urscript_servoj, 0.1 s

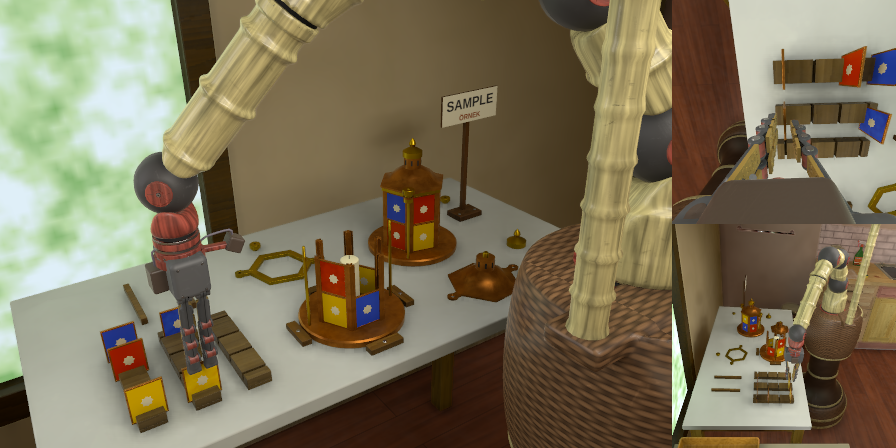R joints -58 32 32 74 0 41 -31, 371 553 872, 0 0 -100, 100 -1 0, 21. Torso joints 257. Base. Camera -402 743 1444, 78 -45 -43, -52 -86 -5
servoj([-1.0194, 0.5636, 0.5584, 1.2984, -0.0071, 0.7168, -0.5399])
rq_move(214)
set_torso([0.257])
set_base([0.000, 0.000, 0.0000])

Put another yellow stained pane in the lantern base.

servoj([-1.0165, 0.5775, 0.5713, 1.2970, -0.0036, 0.6813, -0.5428])
